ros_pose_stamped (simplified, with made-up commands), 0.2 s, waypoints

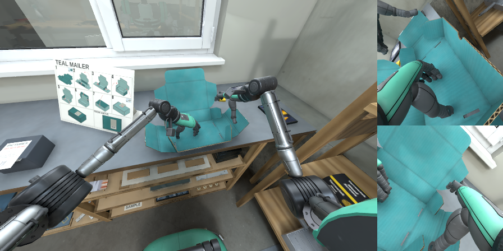R 572 -286 888, 4 3 -100, 99 13 4, 96, tips 15 -36 106, 21 130 107, 4 130 108, -12 130 105, -31 124 84. L 537 -103 797, 11 -1 -99, -8 100 -2, 69, tips 16 -2 124, 20 -83 125, 4 -89 125, -12 -90 122, -28 -90 109. Base. Head -12 36. Camera 154 -17 1261, 68 -16 -71, -20 -98 3
right_pose: {position: {x: 0.5722, y: -0.2858, z: 0.8880}, orientation: {x: 0.660, y: 0.751, z: 0.024, w: 0.003}}
right_gripper: {position: 0.0960}
right_thumb: {thumb_x: 0.0150, thumb_y: -0.0361, thumb_z: 0.1061}
right_index: {index_x: 0.0212, index_y: 0.1300, index_z: 0.1067}
right_middle: {middle_x: 0.0044, middle_y: 0.1303, middle_z: 0.1085}
right_ring: {ring_x: -0.0125, ring_y: 0.1303, ring_z: 0.1048}
right_little: {little_x: -0.0307, little_y: 0.1244, little_z: 0.0842}
left_pose: {position: {x: 0.5370, y: -0.1027, z: 0.7975}, orientation: {x: -0.040, y: 0.998, z: -0.005, w: 0.055}}
left_gripper: {position: 0.0686}
left_thumb: {thumb_x: 0.0156, thumb_y: -0.0023, thumb_z: 0.1242}
left_index: {index_x: 0.0202, index_y: -0.0831, index_z: 0.1253}
left_middle: {middle_x: 0.0041, middle_y: -0.0886, middle_z: 0.1252}
left_ring: {ring_x: -0.0122, ring_y: -0.0902, ring_z: 0.1217}
left_little: {little_x: -0.0275, little_y: -0.0900, little_z: 0.1089}
base: {forward: 0.0000, left: 0.0000, turn_left: 0.000}
head: {pan: -0.202, tilt: 0.634}

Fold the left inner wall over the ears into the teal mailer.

right_pose: {position: {x: 0.5745, y: -0.2717, z: 0.8747}, orientation: {x: 0.736, y: 0.677, z: 0.001, w: -0.001}}
right_thumb: {thumb_x: 0.0149, thumb_y: -0.0360, thumb_z: 0.1060}
right_index: {index_x: 0.0212, index_y: 0.1302, index_z: 0.1066}
right_middle: {middle_x: 0.0044, middle_y: 0.1304, middle_z: 0.1084}
right_ring: {ring_x: -0.0125, ring_y: 0.1305, ring_z: 0.1047}
right_little: {little_x: -0.0310, little_y: 0.1254, little_z: 0.0835}
left_pose: {position: {x: 0.5368, y: -0.1019, z: 0.7842}, orientation: {x: -0.038, y: 0.998, z: -0.004, w: 0.054}}
left_gripper: {position: 0.0679}
left_thumb: {thumb_x: 0.0153, thumb_y: -0.0053, thumb_z: 0.1245}
left_index: {index_x: 0.0206, index_y: -0.0881, index_z: 0.1260}
left_middle: {middle_x: 0.0041, middle_y: -0.0883, middle_z: 0.1253}
left_ring: {ring_x: -0.0123, ring_y: -0.0900, ring_z: 0.1217}
left_little: {little_x: -0.0278, little_y: -0.0917, little_z: 0.1090}
base: {forward: 0.0000, left: -0.0001, turn_left: -0.001}
